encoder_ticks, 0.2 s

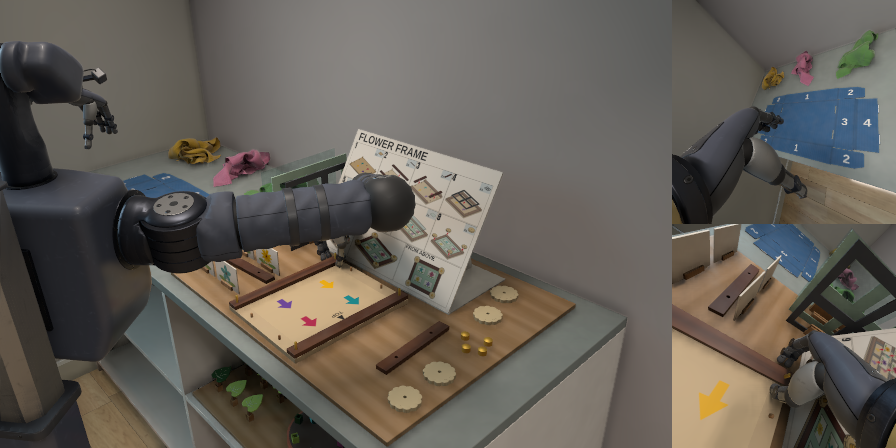R joints 99 73 -117 92 120 -45 -44, 511 -370 36, -8 2 -100, 66 75 -4, 35, tips 15 21 125, 23 71 126, 6 71 125, -10 41 62, -22 39 56. L joints 90 43 -59 97 64 -97 45, 596 216 300, 0 0 -100, -100 0 0, 96, tips 15 12 123, 21 -106 124, 4 -106 125, -13 -107 122, -28 -104 102. Torso joints 624. Base. Camera -721 -634 748, 88 18 -44, 18 -98 -5
3172,2878,714,3098,3417,1532,1547,35,15,21,125,23,71,126,6,71,125,-10,41,62,-22,39,56,3072,2537,1377,3151,2781,950,2562,96,15,12,123,21,-106,124,4,-106,125,-13,-107,122,-28,-104,102,624,0,0,2048

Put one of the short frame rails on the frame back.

3180,2881,717,3101,3414,1523,1553,34,15,22,125,24,71,126,6,71,125,-10,41,64,-22,39,59,3072,2537,1377,3151,2781,950,2562,96,15,12,123,21,-106,124,4,-106,125,-13,-107,122,-28,-104,102,624,0,0,2048
